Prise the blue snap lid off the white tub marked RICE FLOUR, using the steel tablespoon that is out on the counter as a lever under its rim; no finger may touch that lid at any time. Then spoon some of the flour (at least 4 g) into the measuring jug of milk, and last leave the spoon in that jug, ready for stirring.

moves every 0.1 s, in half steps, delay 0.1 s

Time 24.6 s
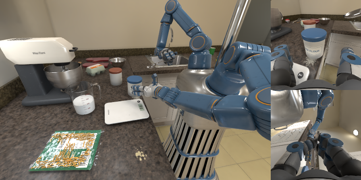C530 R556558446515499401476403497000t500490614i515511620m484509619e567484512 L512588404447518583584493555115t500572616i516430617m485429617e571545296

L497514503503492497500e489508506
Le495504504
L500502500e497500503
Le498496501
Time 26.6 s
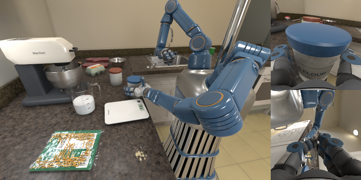C530 R556558446515499401476403497000t500490614i515511620m484509619e567484512 L499596423445513582581485557115t500572616i516430617m485429617e552556312

hold
Lt500499500i500502500m500503500
Lt500495500i500505500m500506500
Lt500495500
Lt500495500i500504500m500505500
Rt499514490i504479485m500482487 Lt500495500i500504500m500505500
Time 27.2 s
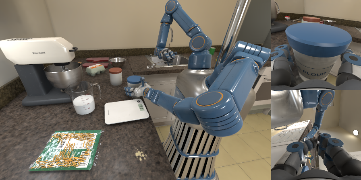C530 R556558446515499401476403497000t500490614i515511620m484509619e567484512 L499596423445513582581485557110t500568616i516434618m485435617e552556312

Lt500495500i500504500m500505500
Lt500495500i500504500m500505500
Lt500495500i500504500m500505500
Rt499514490 Lt500496500i500504500m500505500
